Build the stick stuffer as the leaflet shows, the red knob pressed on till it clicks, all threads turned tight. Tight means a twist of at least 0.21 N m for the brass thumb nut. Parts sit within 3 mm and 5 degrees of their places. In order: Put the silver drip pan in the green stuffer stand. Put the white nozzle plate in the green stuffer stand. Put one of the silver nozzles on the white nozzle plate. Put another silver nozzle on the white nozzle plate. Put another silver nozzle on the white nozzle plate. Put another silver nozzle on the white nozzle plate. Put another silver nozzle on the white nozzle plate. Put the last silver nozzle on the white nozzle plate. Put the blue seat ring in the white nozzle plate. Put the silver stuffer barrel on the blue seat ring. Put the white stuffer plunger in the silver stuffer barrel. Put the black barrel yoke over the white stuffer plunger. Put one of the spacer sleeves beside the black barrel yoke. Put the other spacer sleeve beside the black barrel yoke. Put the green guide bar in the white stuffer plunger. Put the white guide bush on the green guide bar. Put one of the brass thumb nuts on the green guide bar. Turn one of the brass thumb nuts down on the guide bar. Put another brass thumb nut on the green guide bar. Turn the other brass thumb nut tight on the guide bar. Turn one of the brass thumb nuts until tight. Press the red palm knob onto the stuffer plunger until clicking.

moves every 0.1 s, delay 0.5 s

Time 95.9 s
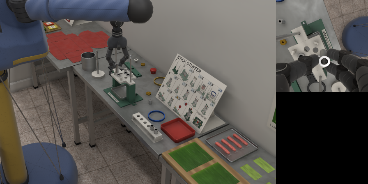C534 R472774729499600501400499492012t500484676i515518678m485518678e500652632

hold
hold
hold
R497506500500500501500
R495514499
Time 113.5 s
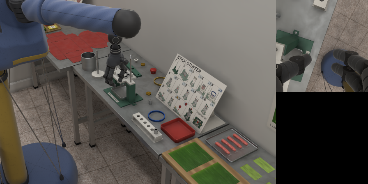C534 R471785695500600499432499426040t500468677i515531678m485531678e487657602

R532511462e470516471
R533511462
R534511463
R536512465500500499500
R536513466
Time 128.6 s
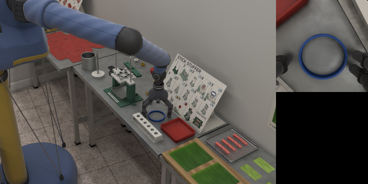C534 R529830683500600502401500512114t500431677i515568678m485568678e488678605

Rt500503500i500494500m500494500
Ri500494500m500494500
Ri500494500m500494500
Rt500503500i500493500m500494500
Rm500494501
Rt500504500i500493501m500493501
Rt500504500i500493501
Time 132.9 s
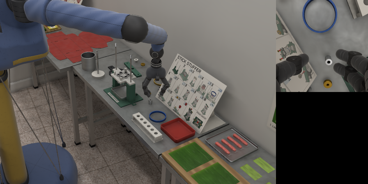C534 R526808705501600502400501498049t500463676i515536678m485534678e494668615

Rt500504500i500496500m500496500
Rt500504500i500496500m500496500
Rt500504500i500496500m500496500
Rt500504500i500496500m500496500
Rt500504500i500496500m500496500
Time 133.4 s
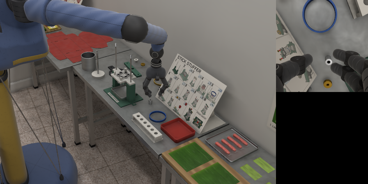C534 R526808705501600502400501498036t500471676i515530678m485528678e494668615

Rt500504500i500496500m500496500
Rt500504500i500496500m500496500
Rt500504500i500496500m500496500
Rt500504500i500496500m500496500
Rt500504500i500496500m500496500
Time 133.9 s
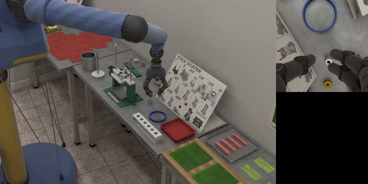C534 R526808705501600502400501498024t500477676i515524678m485522678e494668615

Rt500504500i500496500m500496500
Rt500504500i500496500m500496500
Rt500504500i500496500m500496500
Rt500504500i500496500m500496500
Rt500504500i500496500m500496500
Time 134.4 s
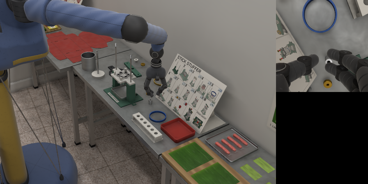C534 R526808705501600502400501498012t500483676i515518678m485517678e494668615

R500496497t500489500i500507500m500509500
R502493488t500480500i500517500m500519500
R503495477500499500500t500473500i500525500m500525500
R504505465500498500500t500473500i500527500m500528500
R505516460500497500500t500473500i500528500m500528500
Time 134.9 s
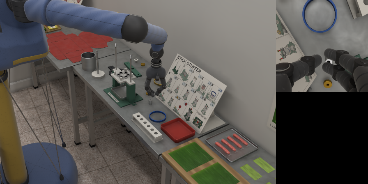C534 R526808705501600502400501498000t500489676i515513678m485511678e494668615

R504524462t500473500i500528500m500528500e491509483
R503525471500498500500t500477500i500524500m500524500
R502520483t500485500
R500512492
R499504498
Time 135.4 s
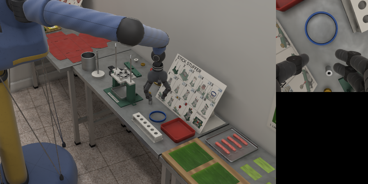C534 R528809693501600502400501496058t500459677i515539678m485539678e490668608

hold
Rm500501500
hold
hold
hold
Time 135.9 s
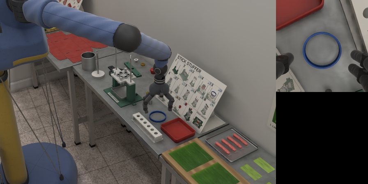C534 R530820682500600502400500494112t500431677i515567678m485567678e487672602

R499505501
R499512501499500500500e501514503
R499517501e500521502
R499519500
R499516500
R499509501
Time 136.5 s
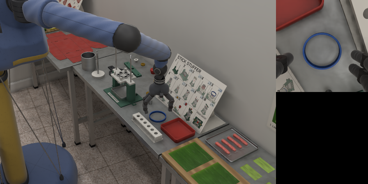C534 R530821682501600502400501494113t500431677i515567678m485567678e487673602

R499503501
hold
hold
Rt500505500i500495500m500495500
hold
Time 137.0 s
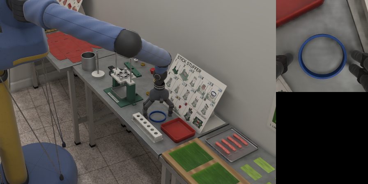C534 R530830682500600501400500494113t500431677i515567678m485567678e488680604

Rt500505500i500494500m500494500
Rt500504500i500494500m500494500
Ri500494500m500494500
Rt500498500i500494501m500493501
Rt500498500i500493501m500493501
hold
Rm500494500
Ri500495500
Ri500495500m500495500
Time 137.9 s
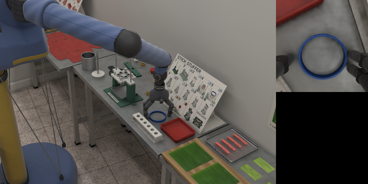C534 R530830683500600501400500494105t500435676i515562677m485562677e488680604

Rm500494500
Ri500494500
hold
Ri500494500m500494500
Ri500494500
hold
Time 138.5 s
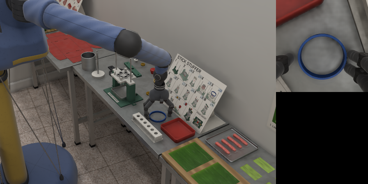C534 R530830682499600501400500494102t500433676i515558678m485557678e488680605

Ri500494501m500494501
hold
Ri500495500
R499501500i500495500m500495500
Ri500495500m500495500
